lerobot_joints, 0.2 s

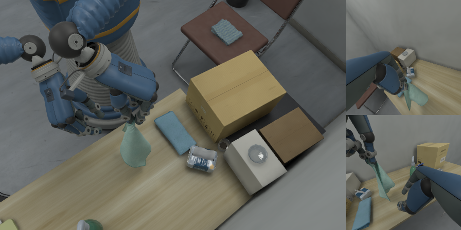R joints 69 77 90 143 -161 -69 135, 570 -302 930, 40 47 -79, 76 -64 0, 18, tips 26 44 198, 28 105 200, 11 70 120, -19 64 107. L joints 114 -22 71 55 90 98 -48, 700 -219 1085, 14 -10 -98, -55 -84 0, 0, tips 26 -59 199, 31 -83 200, 11 -72 101, -18 -68 90. Torso joints 260. Camera 1036 -417 1915, -30 32 -90, 61 79 7
{"right_j1.pos": 69.1, "right_j2.pos": 76.6, "right_j3.pos": 90.1, "right_j4.pos": 143.4, "right_j5.pos": -161.0, "right_j6.pos": -68.8, "right_j7.pos": 135.3, "right_grip.pos": 11, "right_thumb_x.pos": 26.4, "right_thumb_y.pos": 44.4, "right_thumb_z.pos": 198.1, "right_index_x.pos": 28.3, "right_index_y.pos": 105.3, "right_index_z.pos": 199.8, "right_middle_x.pos": 10.9, "right_middle_y.pos": 70.3, "right_middle_z.pos": 119.8, "right_ring_x.pos": -18.5, "right_ring_y.pos": 64.3, "right_ring_z.pos": 106.9, "left_j1.pos": 113.5, "left_j2.pos": -22.3, "left_j3.pos": 71.1, "left_j4.pos": 55.4, "left_j5.pos": 89.6, "left_j6.pos": 97.7, "left_j7.pos": -48.0, "left_grip.pos": 0, "left_thumb_x.pos": 25.7, "left_thumb_y.pos": -58.7, "left_thumb_z.pos": 198.8, "left_index_x.pos": 30.7, "left_index_y.pos": -82.7, "left_index_z.pos": 200.2, "left_middle_x.pos": 11.1, "left_middle_y.pos": -72.2, "left_middle_z.pos": 100.9, "left_ring_x.pos": -18.5, "left_ring_y.pos": -68.5, "left_ring_z.pos": 90.0, "t1.pos": 260.0}

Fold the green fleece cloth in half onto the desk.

{"right_j1.pos": 69.1, "right_j2.pos": 76.6, "right_j3.pos": 90.1, "right_j4.pos": 143.4, "right_j5.pos": -161.0, "right_j6.pos": -68.8, "right_j7.pos": 135.3, "right_grip.pos": 11, "right_thumb_x.pos": 26.6, "right_thumb_y.pos": 44.7, "right_thumb_z.pos": 198.4, "right_index_x.pos": 28.1, "right_index_y.pos": 105.6, "right_index_z.pos": 199.8, "right_middle_x.pos": 10.9, "right_middle_y.pos": 70.2, "right_middle_z.pos": 119.8, "right_ring_x.pos": -18.5, "right_ring_y.pos": 64.3, "right_ring_z.pos": 107.1, "left_j1.pos": 113.5, "left_j2.pos": -22.3, "left_j3.pos": 71.1, "left_j4.pos": 55.4, "left_j5.pos": 89.6, "left_j6.pos": 97.7, "left_j7.pos": -48.0, "left_grip.pos": 0, "left_thumb_x.pos": 28.0, "left_thumb_y.pos": -80.1, "left_thumb_z.pos": 191.8, "left_index_x.pos": 34.2, "left_index_y.pos": -64.8, "left_index_z.pos": 193.8, "left_middle_x.pos": 11.1, "left_middle_y.pos": -71.6, "left_middle_z.pos": 101.5, "left_ring_x.pos": -18.4, "left_ring_y.pos": -68.4, "left_ring_z.pos": 90.4, "t1.pos": 260.0}
